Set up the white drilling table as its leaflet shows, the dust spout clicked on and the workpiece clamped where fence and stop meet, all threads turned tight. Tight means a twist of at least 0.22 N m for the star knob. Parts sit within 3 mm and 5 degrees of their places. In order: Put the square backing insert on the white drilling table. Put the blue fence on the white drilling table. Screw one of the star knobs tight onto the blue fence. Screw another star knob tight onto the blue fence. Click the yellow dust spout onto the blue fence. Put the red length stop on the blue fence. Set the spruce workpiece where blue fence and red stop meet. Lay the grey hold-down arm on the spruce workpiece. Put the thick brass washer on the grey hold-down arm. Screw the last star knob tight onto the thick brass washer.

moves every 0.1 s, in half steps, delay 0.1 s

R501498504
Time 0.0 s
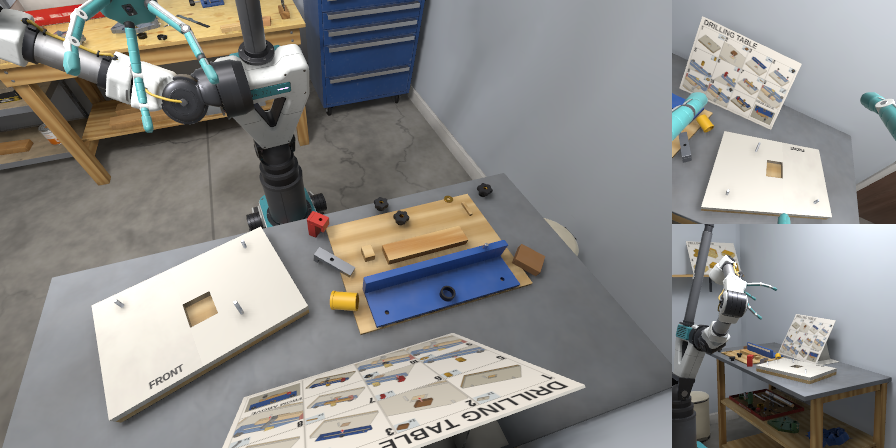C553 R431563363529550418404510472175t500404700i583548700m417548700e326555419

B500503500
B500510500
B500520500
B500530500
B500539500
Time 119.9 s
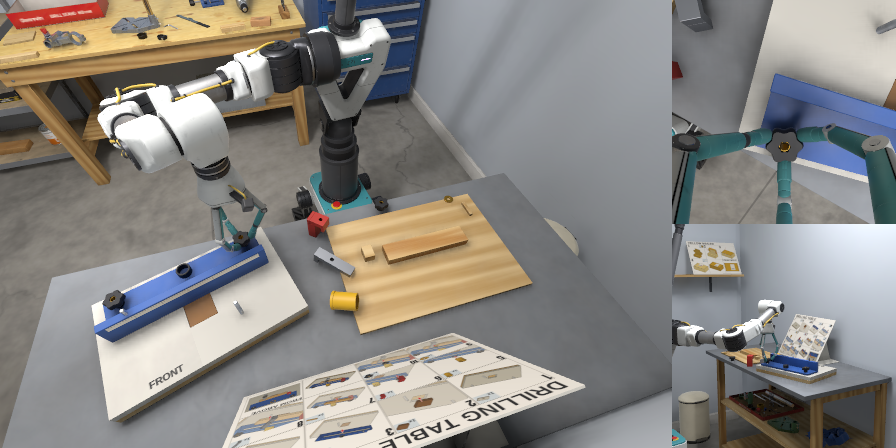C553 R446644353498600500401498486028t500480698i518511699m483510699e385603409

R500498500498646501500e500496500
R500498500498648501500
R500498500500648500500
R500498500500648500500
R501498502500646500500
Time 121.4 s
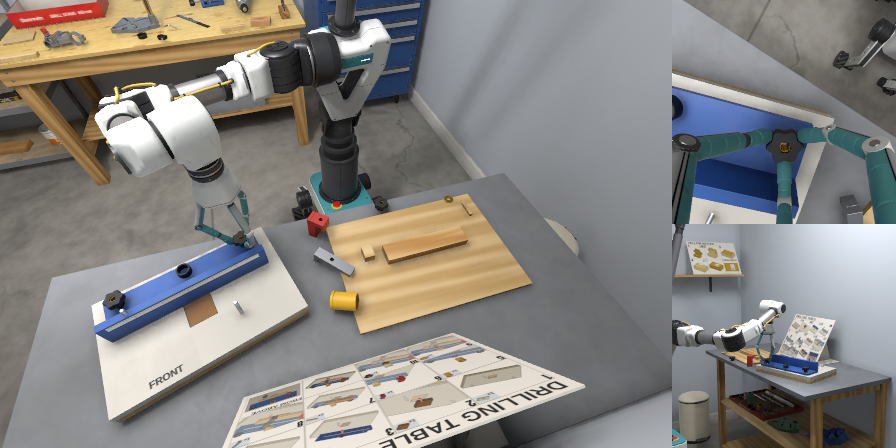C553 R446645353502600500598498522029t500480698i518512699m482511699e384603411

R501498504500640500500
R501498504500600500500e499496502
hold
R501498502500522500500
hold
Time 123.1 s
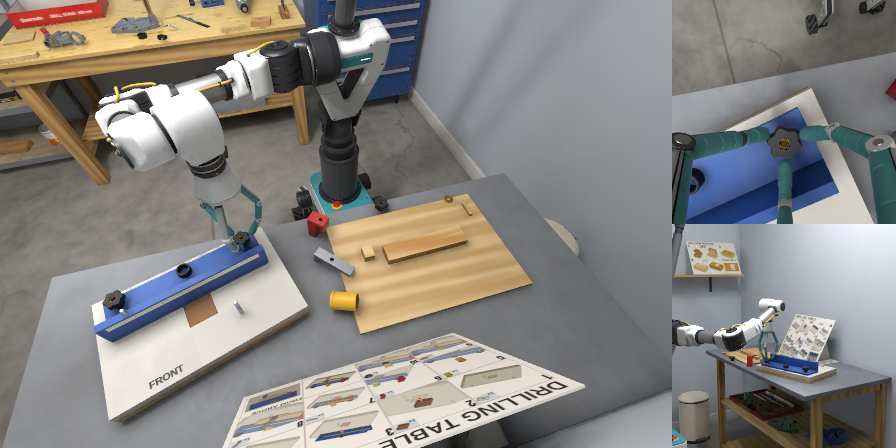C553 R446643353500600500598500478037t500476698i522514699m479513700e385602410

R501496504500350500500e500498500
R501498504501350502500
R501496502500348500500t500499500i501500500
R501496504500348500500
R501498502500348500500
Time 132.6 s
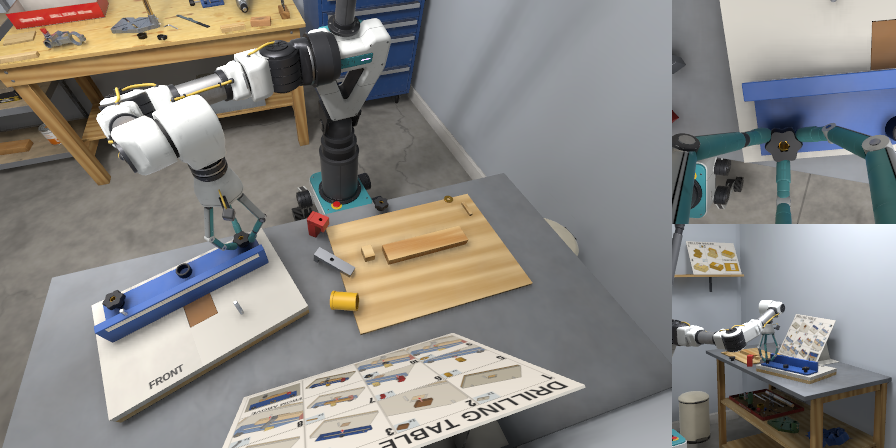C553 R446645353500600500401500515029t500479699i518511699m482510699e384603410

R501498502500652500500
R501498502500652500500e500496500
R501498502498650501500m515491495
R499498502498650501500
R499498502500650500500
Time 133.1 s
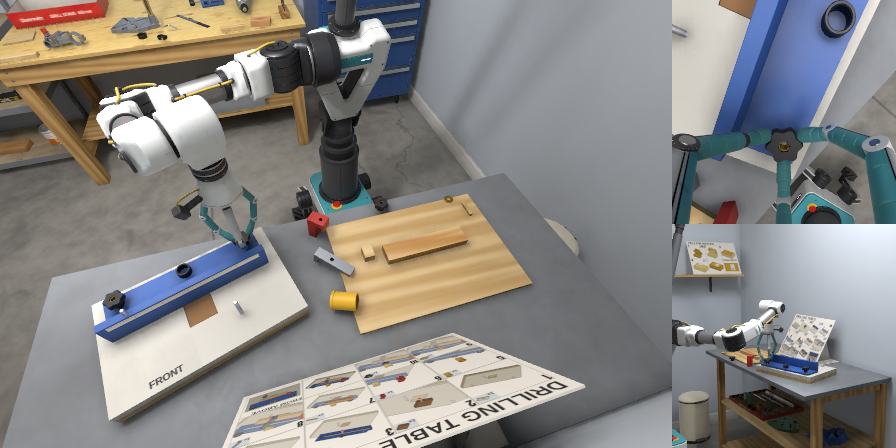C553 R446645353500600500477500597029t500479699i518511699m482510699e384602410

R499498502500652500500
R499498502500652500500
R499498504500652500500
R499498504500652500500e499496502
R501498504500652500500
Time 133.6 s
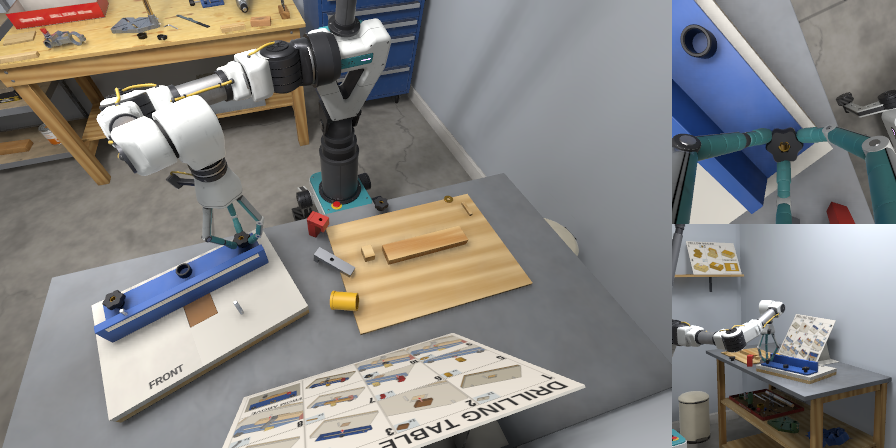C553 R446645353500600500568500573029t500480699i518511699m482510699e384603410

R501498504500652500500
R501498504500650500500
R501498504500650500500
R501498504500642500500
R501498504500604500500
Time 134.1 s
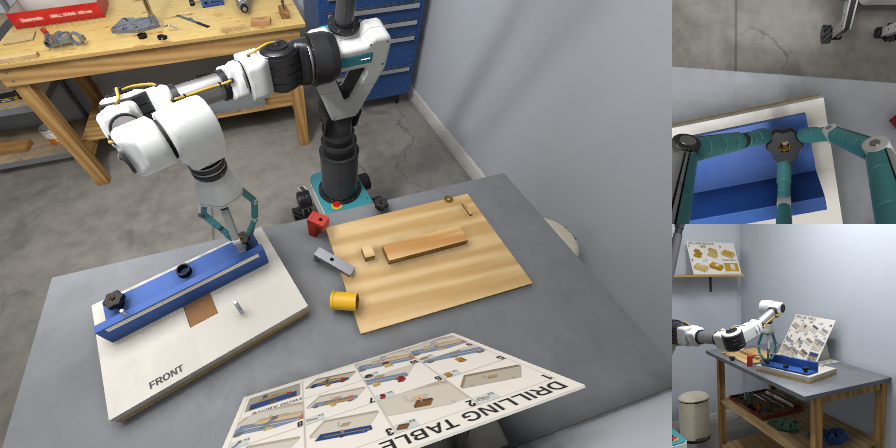C553 R446645353500600500593500464029t500480699i518511699m482510699e384603411

hold
Rt500510497i487491495
hold
hold
hold
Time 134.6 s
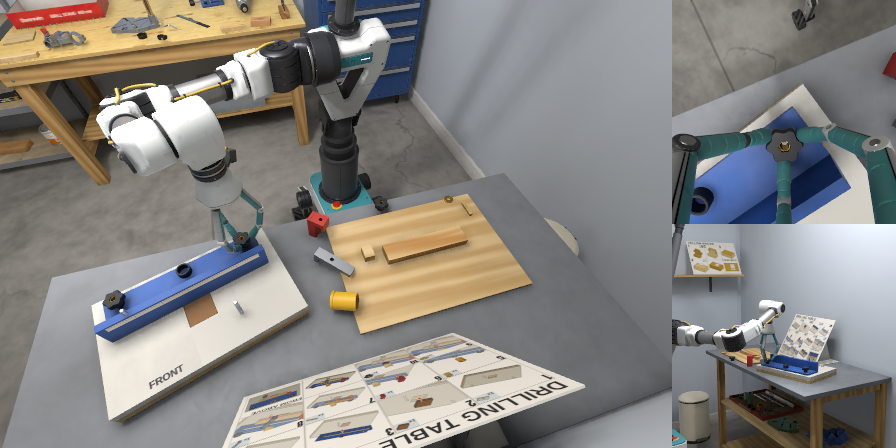C553 R446645353500600500582500442029t500480699i518511699m482510699e384603410

R501496504t500505499i493496498m508495498
R501494504t500500501i500500501m500500501
R501490504t500499500i501500500m499500500
R501488502500494500500t500498500i501500500m499500500
R501488502500452500500t500498499i502501499m499501499
R501490502500406500500t500497499m498501499e500494500
R501492504500370500500t500498500
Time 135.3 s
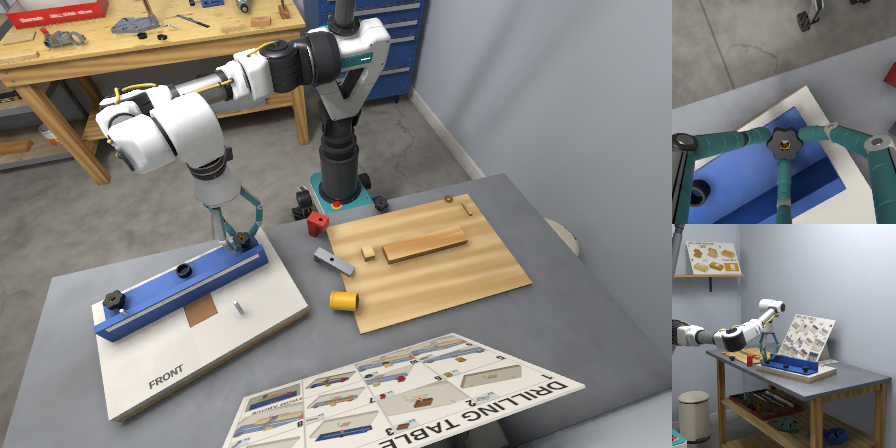C553 R446644353500600500589500455034t500477699i521512699m480512699e385603410

R501494504500356500500i501501500m498501500
R503496503500350500500t500499501i501500501
R502498501500350500500m499501500
R502498501498348501500t500499500
R501498502498348501500t500499500
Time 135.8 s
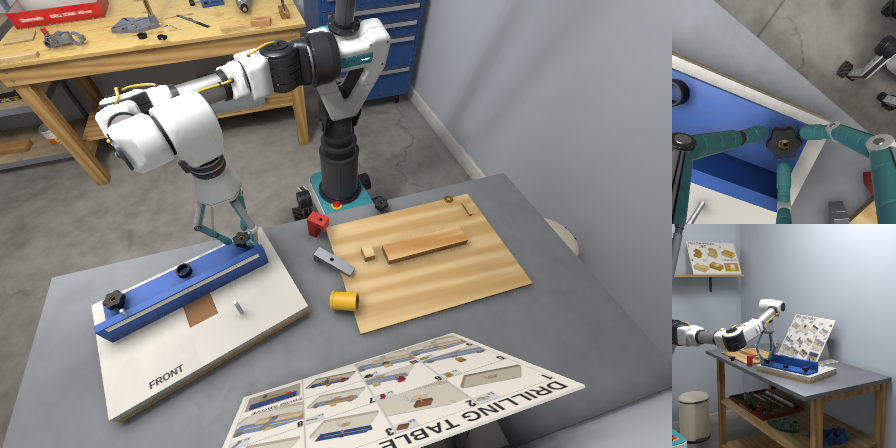C553 R446643353500600500578500562040t500474699i523513700m477513699e385602410

R501496504500348500500i501500500e500498500
R501496504501350502500
R501496504500350500500
R501498504500348500500
R501498502500348500500
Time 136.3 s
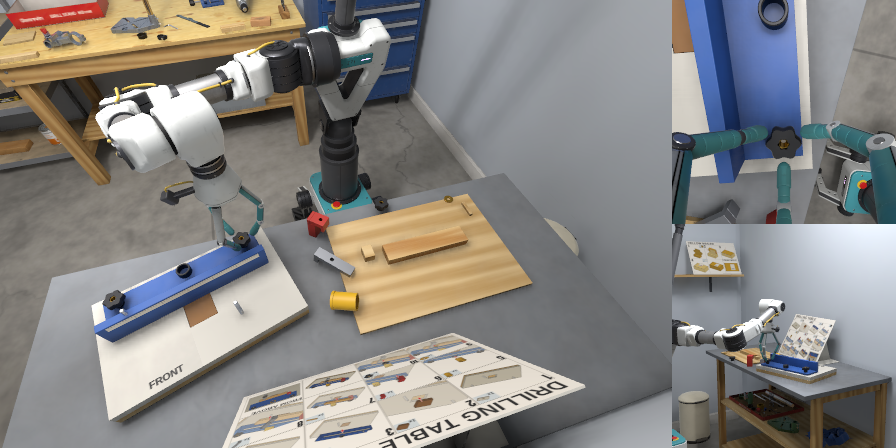C553 R446643353500600500481500598041t500474699i524513700m477513699e385602410

R501498502500348500500
R502498501500348500500e500498500
R501496502500348500500
R501496504500348500500
R501496504500348500500
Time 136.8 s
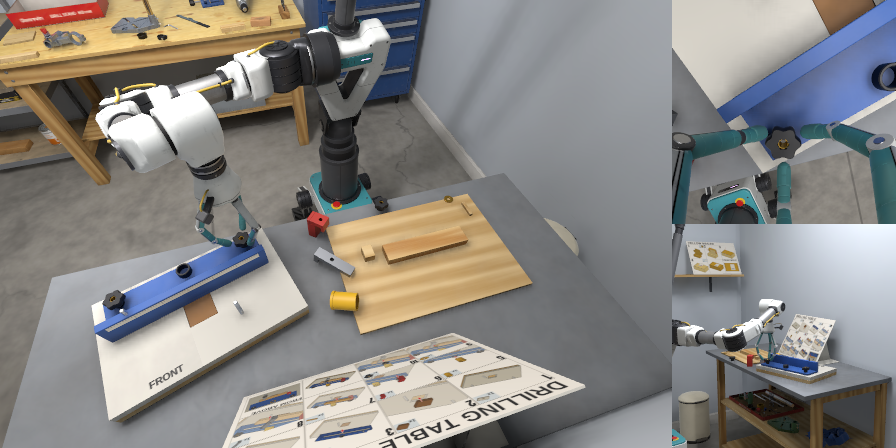C553 R446643353500600500408500539041t500473699i524513700m477513699e385602410

R501498504500350500500
R501498502500350500500
R501498502500348500500e499496502
R501498502500348500500
R501498504500348500500
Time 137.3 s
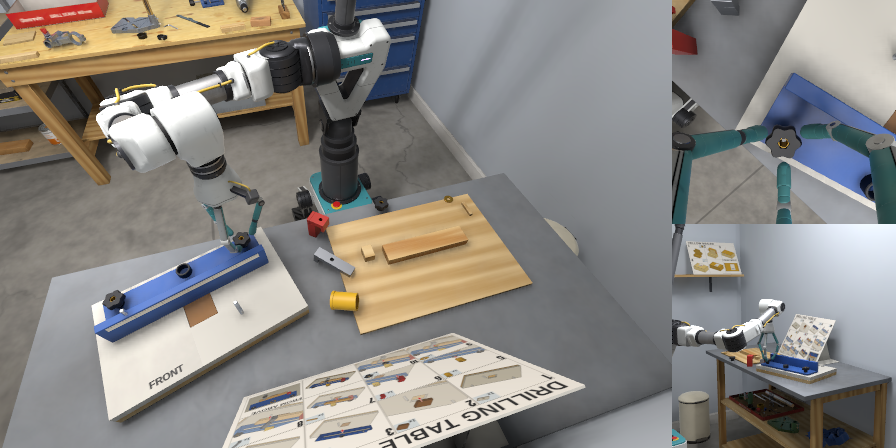C553 R446643353500600500423500436041t500473699i524513700m477513699e385603410

R501502504500356500500t500502500i497499500m502499500
R502506501500396500500t500504500i495498500m504498500
R502506501t500504500i495498500
R501504502t500504500i496498499m504498500
R501502504500502500500t500501500i498499499m500499500
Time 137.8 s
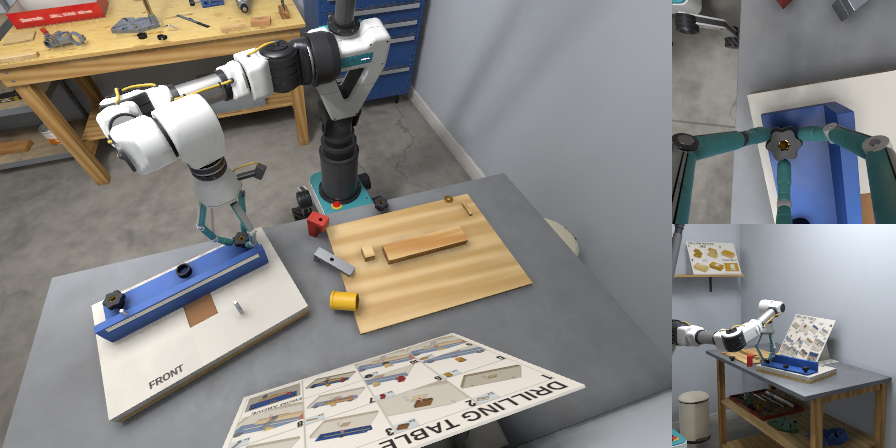C553 R446645353500600500490500400032t500477699i519512700m481511699e384603410

R501500504500546500500t500504499i493496498m505497499
R501500502500594500500t500508497i488493496m510494496
R501498502500630500500m510494497
R501498502500646500500t500507498
R501498502500650500500m508495498e497498503
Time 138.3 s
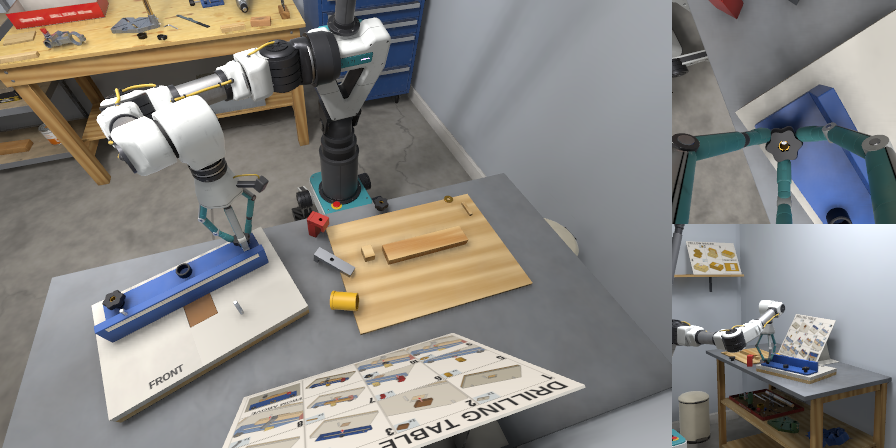C553 R446645353500600500434500425030t500478699i519510699m482510699e385603410

R501498502500650500500
R501498502500650500500t500508498i488494497m509495497
R501498502500652500500
R501498504498652501500i489495497m509496497
R501498502498652501500
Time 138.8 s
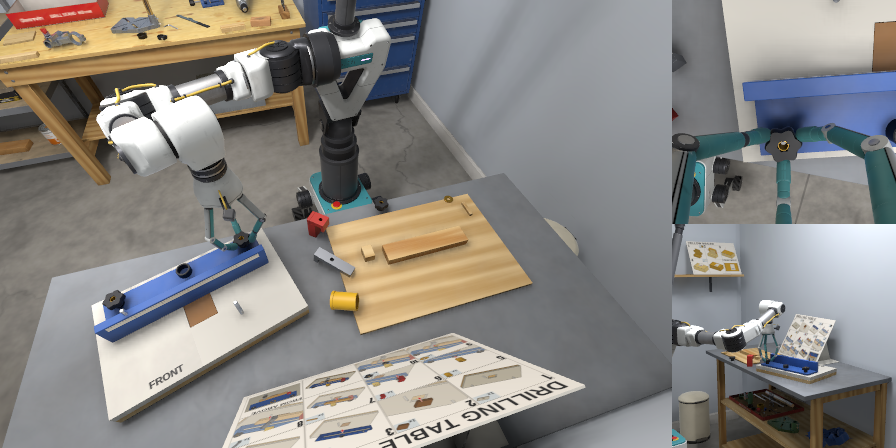C553 R446645353500600500403500524029t500478699i518510699m482510699e384603410

R501498502498652501500t500510497i487494496m511494496e499494502
R501498502500652500500t500508498i489495497m510495497
R501498502500650500500t500509497i488493496m512494496
R501498502500650500500t500510497i486492495m514493495
R501498502500650500500t500511497m515493495
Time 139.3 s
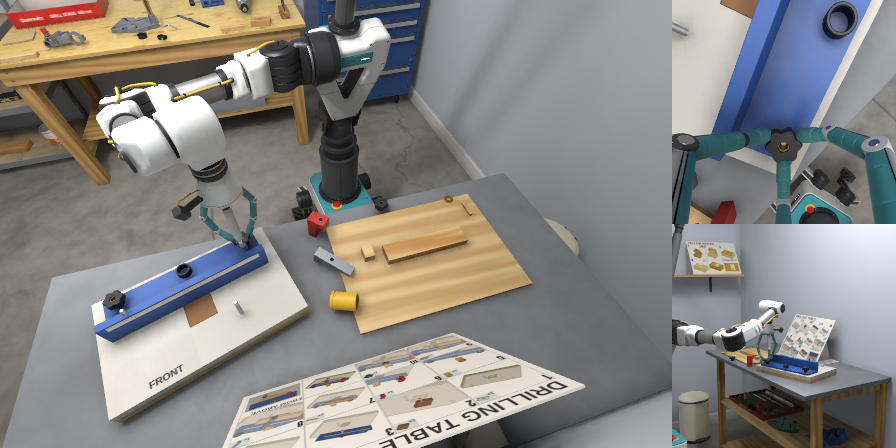C553 R446645353500600500476500597029t500479698i518511699m481510699e384602410

R501498502500652500500i486491495
R501498502498652501500
R501498504498652501500
R501498504498652501500
R499498502500652500500e497496503
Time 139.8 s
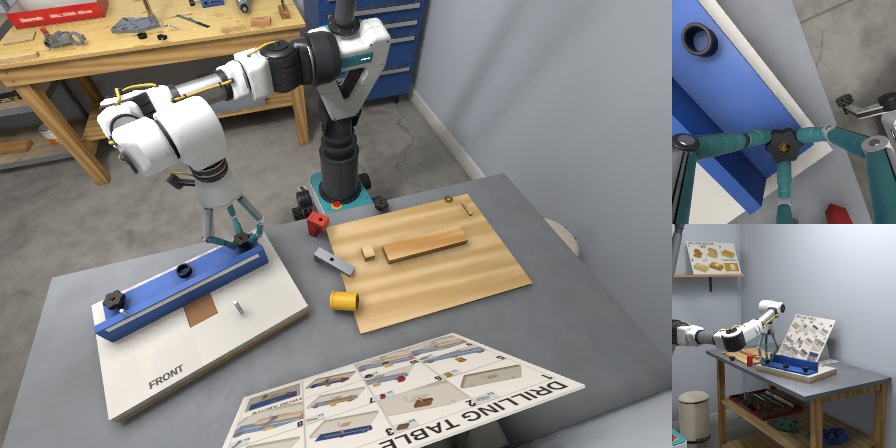C553 R446645353500600500575501566029t500479698i518511699m482511699e384603410

R499498502500652500500
R501498502500650500500
R501498504500650500500
R501498504500644500500
R501498504500604500500t500507498i487493496m511492496
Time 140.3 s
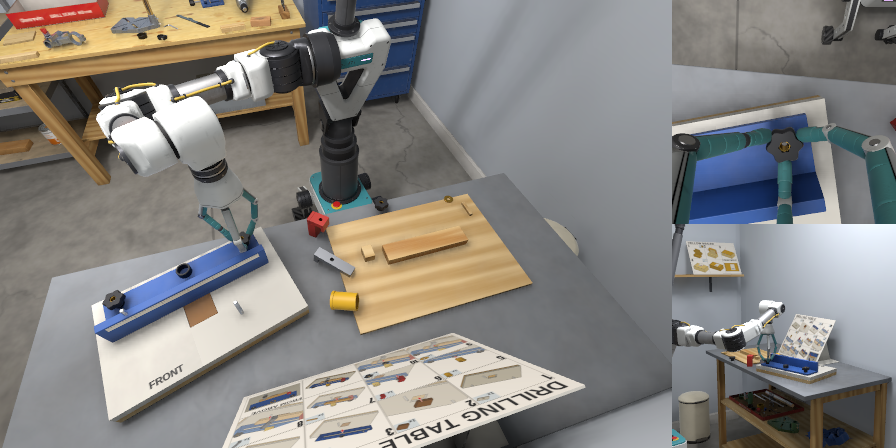C553 R446645353500600500594500466029t500480698i518511699m482511699e384602410

Rt500509498i485492496m513491496
Ri484492495m514491495
hold
R501498502500502500500
hold
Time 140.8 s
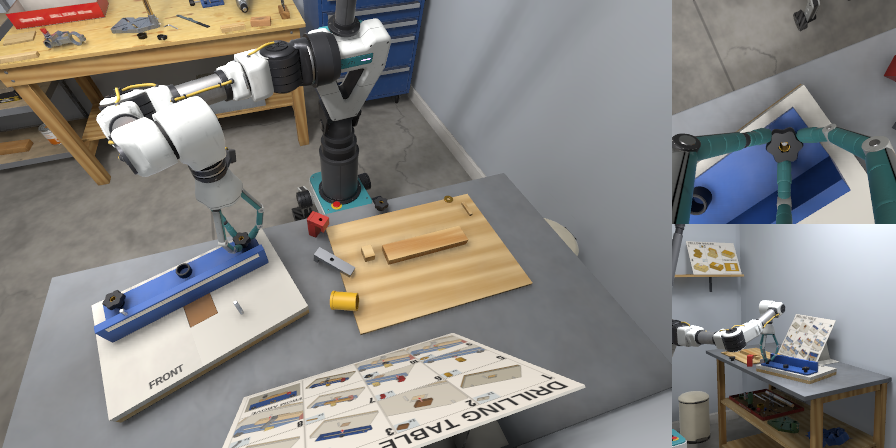C553 R446645353500600500583500444029t500479698i518511699m482511699e384603410

hold
R501496504t500505499i492495498m507496498
Rt500501500i499500500m500500501
R501490504t500499500i501501500m499500500
R501488502498492501500t500498500i501501500m499501500
R501486502498452501500t500498500i502501500m499501499
R501490502500406500500t500498500m498501500
R501494504500370500500e500498500
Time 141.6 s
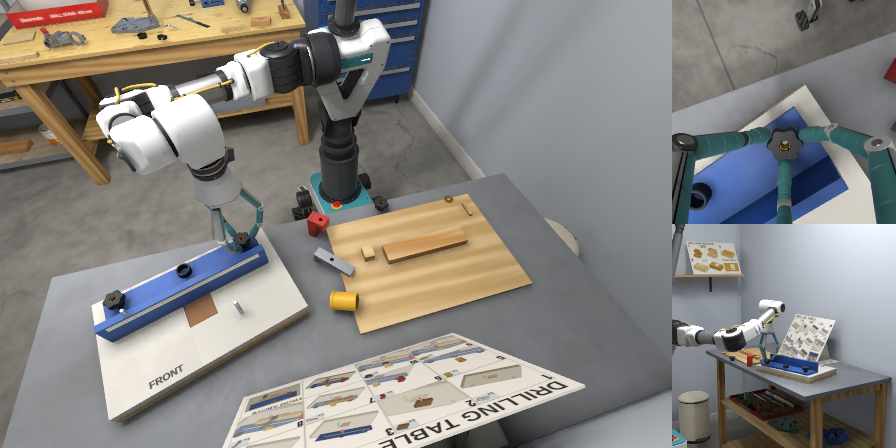C553 R446644353500600500590500456035t500477699i521513699m480512699e385602410

R503496503501356502500t500498500i502500500
R503496503500350500500t500498500m499500500
R501496504500348500500
R501498502500348500500m499500500
R501498502500348500500t500499501e499496502
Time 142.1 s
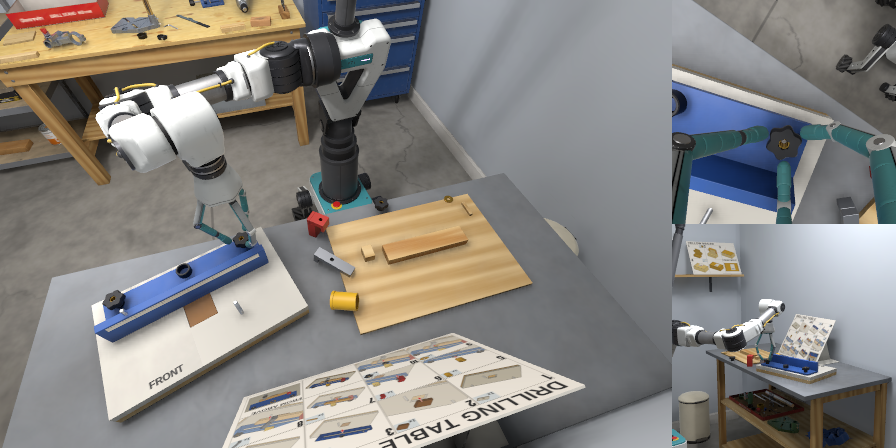C553 R446644353500600500584500555039t500474699i523513700m478513699e385603410

R501496502500350500500
R501496504500350500500
R501496504500348500500
R502498501500348500500
R502496501498348501500
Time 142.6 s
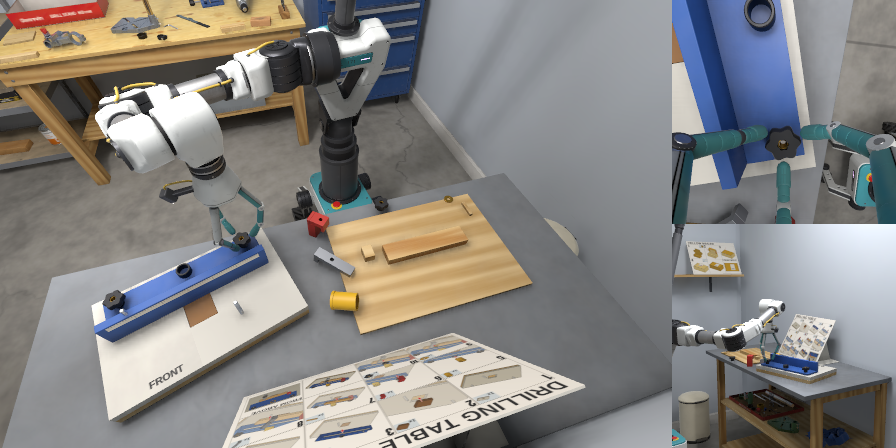C553 R446643353500600500490500600040t500473700i523513700m477513699e385602410

R501498504498348501500
R501498504500348500500
R501498504500348500500e500498500
R501498502500350500500
R501496502500350500500
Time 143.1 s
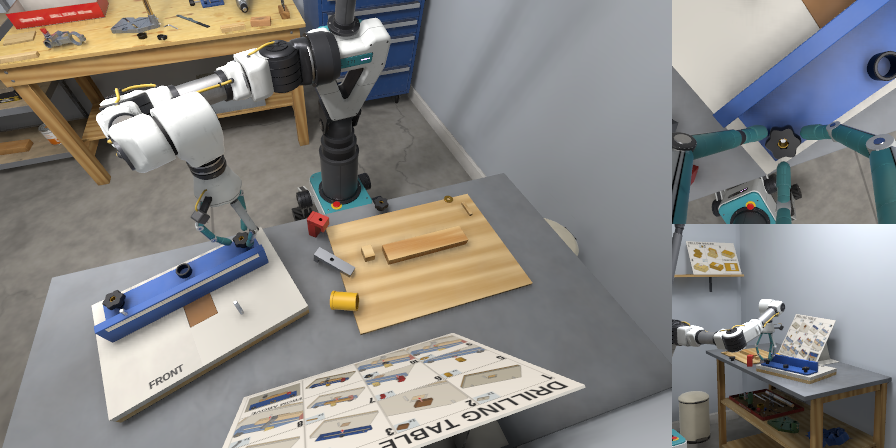C553 R446644353500600500407500537040t500473700i523513700m477513699e385602410

R501496504500348500500
R501496504500348500500
R502498501500348500500
R501498502500348500500e499496502
R501500502500348500500
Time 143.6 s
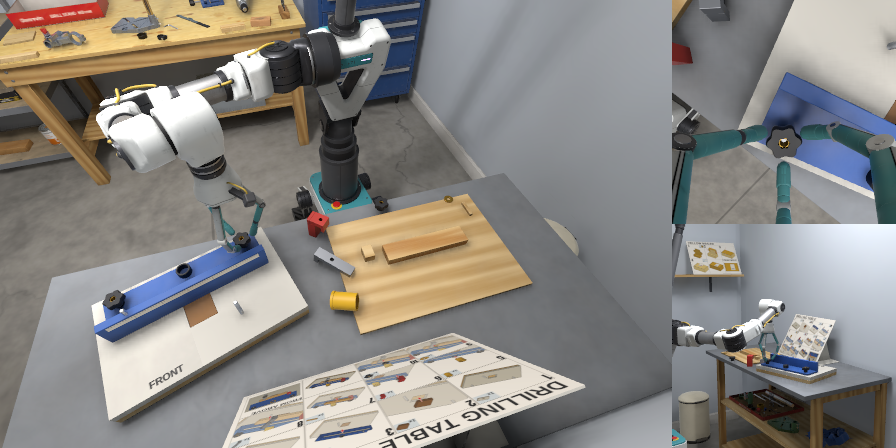C553 R446644353500600500424500435040t500473700i523513700m477513699e385603410

R501502504500356500500t500504500i498498500m502499500
R501506504500398500500t500506500i496497500m504498500
R502508501500444500500t500506500i496497500m504498500
Rt500506500i495498500m504498500
Rt500501500i500501500m504498501
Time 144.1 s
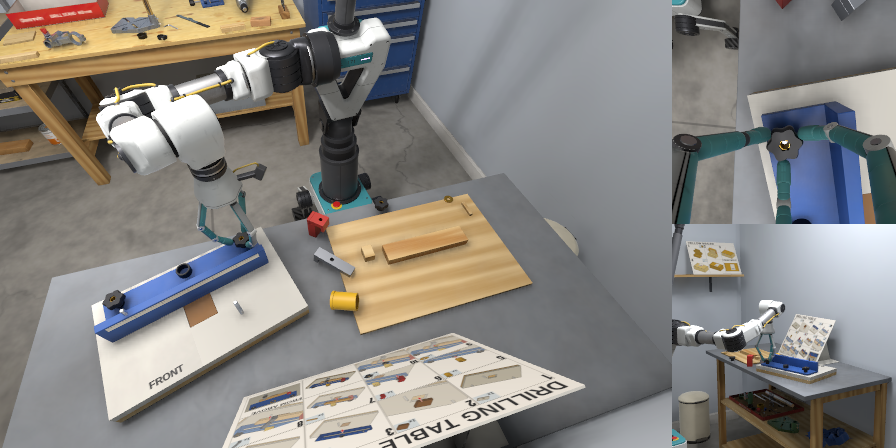C553 R446645353500600500491500400032t500478700i520511700m480511699e384603410

R501500502t500508497i491494497m509495497
Rt500524491i471482488m528484488
Rt500539483i454473475m544475475
Rt500534486i459477479m538478480
Rt500534486i458476478m539477479
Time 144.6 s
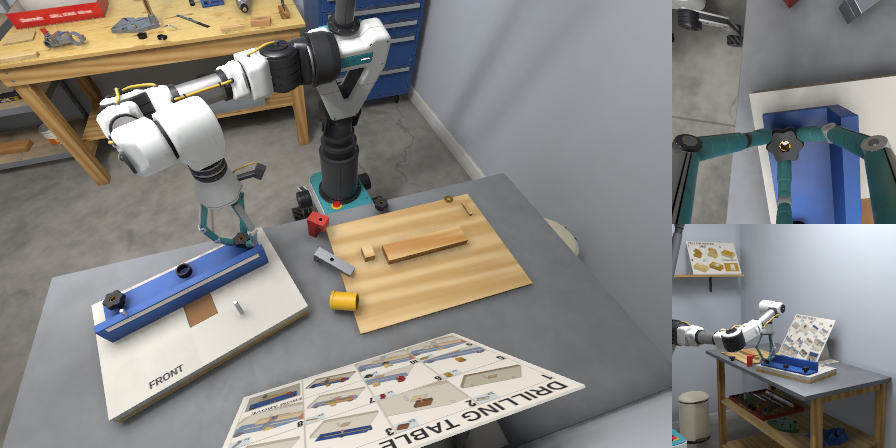C553 R446645354500600500492500400027t500481699i519511699m483511699e384603411

Rt500537484i454473475m543474476
R502498501500524500500t500541481i450471470m547471471
R502498501500568500500
R502498501500608500500
R500496500500632500500t500540482
R500496500498642501500
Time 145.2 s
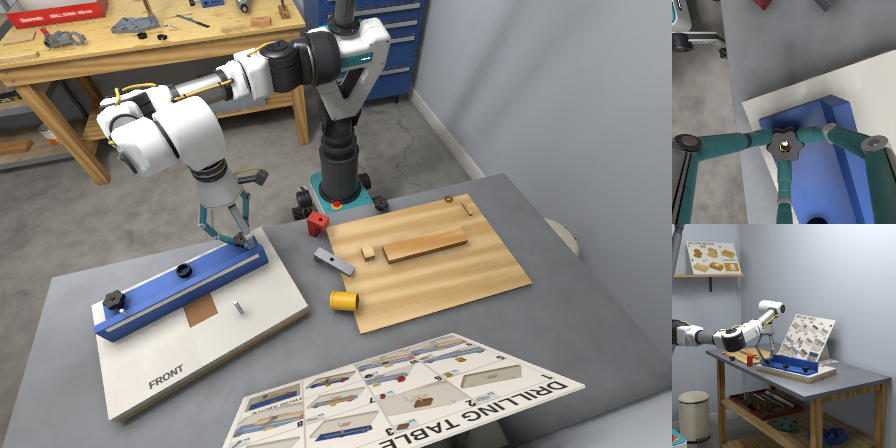C553 R446645354500600500464500407027t500481698i518511699m483510699e384603411

R500498500498644501500
R500498500500646500500e500494500
R500498500500646500500
R498496501500646500500
R499496502500646500500
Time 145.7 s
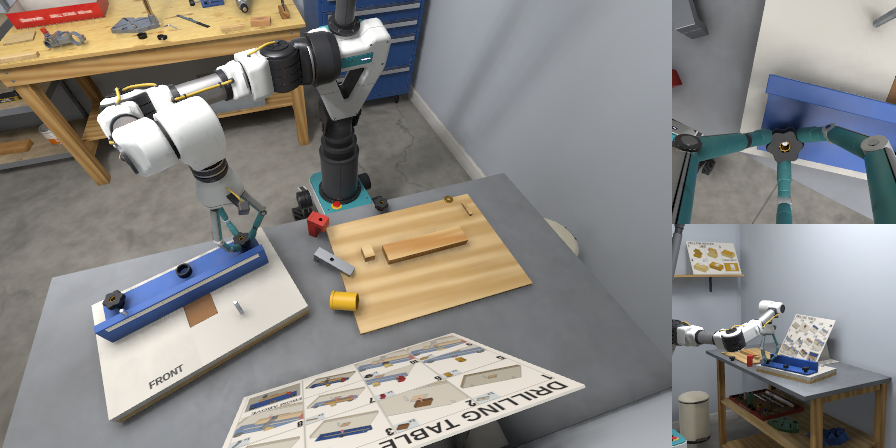C553 R446645353500600500400500492027t500481698i518511699m483510699e384603411

R499498502500646500500
R499498502500644500500
R499498502500644500500
R499498502501644502500
R499498502501646502500
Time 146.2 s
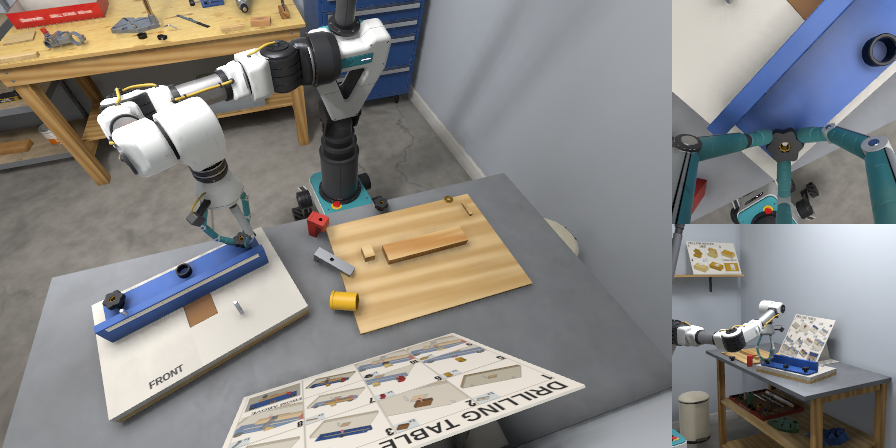C553 R446645353500600500442500581027t500481698i518511699m483510699e384603410

R499498504501646502500e497498503
R497496505498630501500
R499496504498600501500
R499496504500572500500
R499496504500556500500
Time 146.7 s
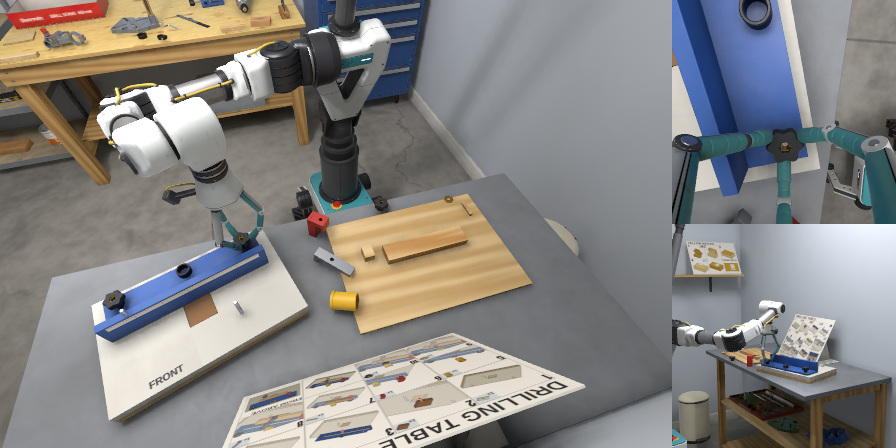C553 R446645353500600499527501596027t500481698i518511699m483510699e384603411

R499496504500550500500
R499496504500550500500
R499496504500550500500i451470471m548471471
R499496504500550500500
R500496506500548500500
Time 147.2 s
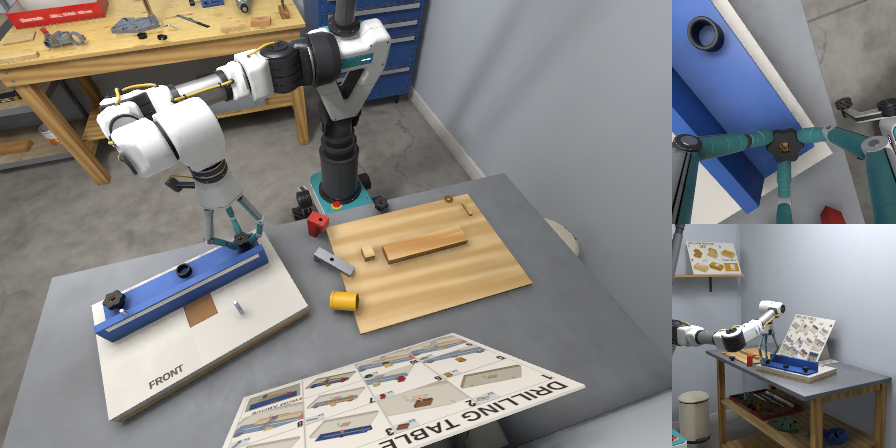C553 R446645353500600500559500580027t500481698i518511699m483510699e384603411

R502496506501548502500
R501496504501548502500
R501496504500548500500
R501496504500548500500
R500496506500548500500
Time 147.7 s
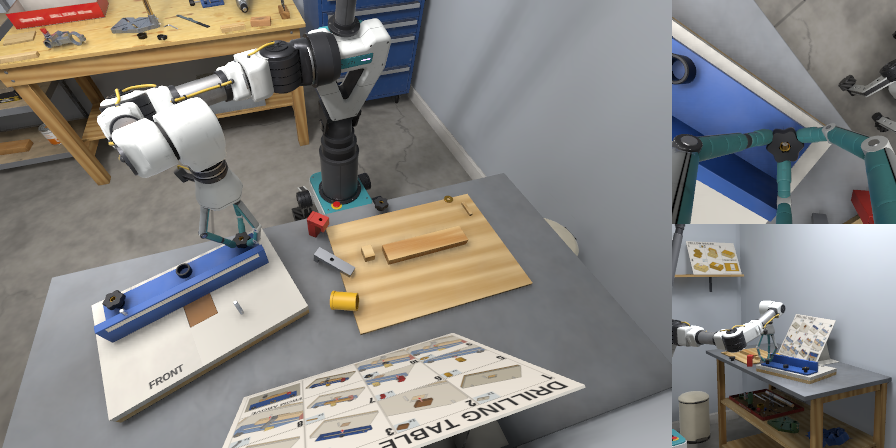C553 R446645353500600500583500556027t500481698i518511699m483510699e384603410

R502496506500548500500
R501496504500548500500
R501496504500548500500e499492502
R501496504500548500500
R502496506498548501500
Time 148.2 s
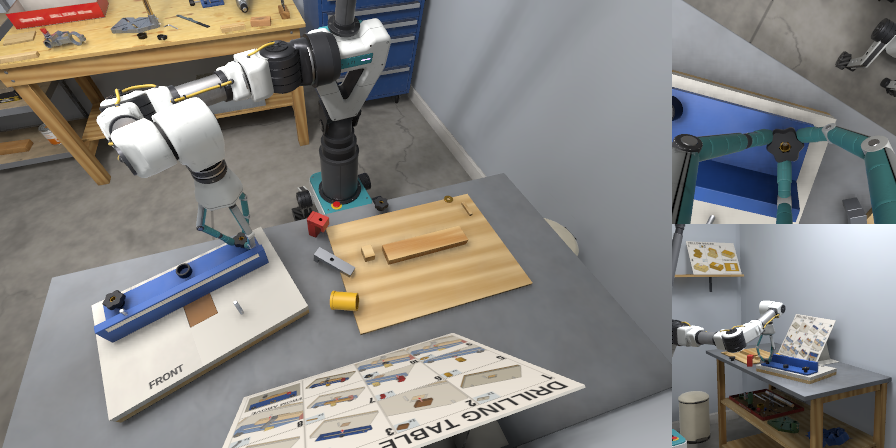C553 R446645353500600500596500528027t500481698i518511699m483510699e384603410

R502496506500548500500m547469470
R502496506501548502500t500539483i448473471m545467471
R502496506501550502500i447475471m543465471
R502496508501544502500i445477470m541464471
R502496508500534500500
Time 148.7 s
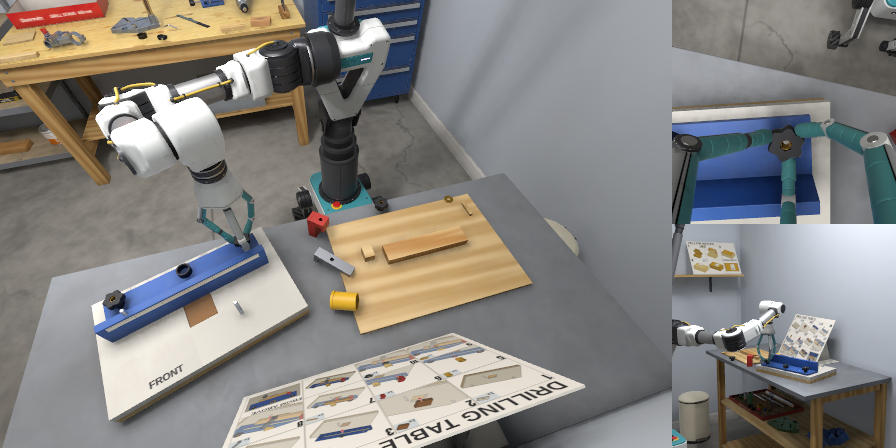C553 R446645353500600499600500491027t500481698i522506699m487514698e384602411

R502496508502526499500i444479470m540463471
R502496508502520499500
R501496504500496500500i443480470m539461471
hold
R501496502498490501500
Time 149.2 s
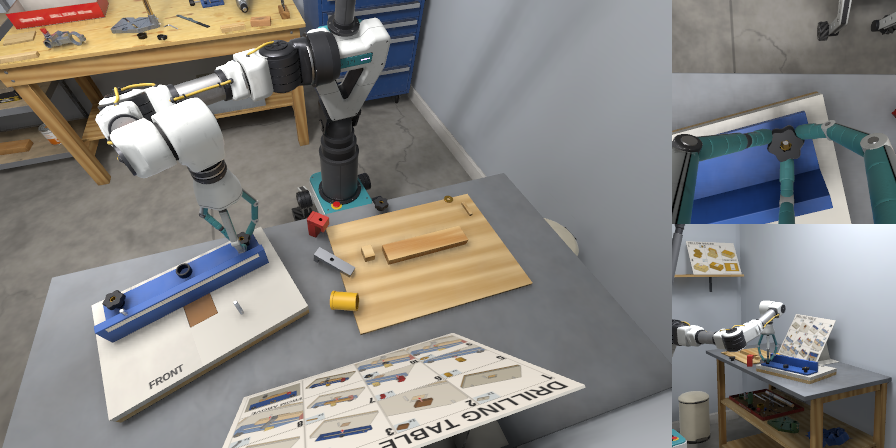C553 R446645353500600500598500479027t500481698i520508699m485512698e384602411

hold
hold
R501496502498514501500
R501496502498530501500
R501496502498540501500
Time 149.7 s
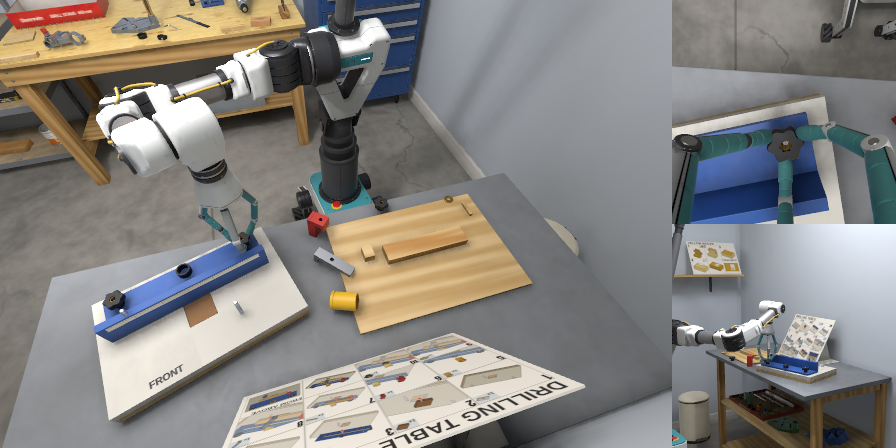C553 R446645353500600499598500480027t500481698i520509699m485511698e384602411

R501496502500540500500
R501496502500530500500t501539483i445479470m541462470
hold
hold
hold
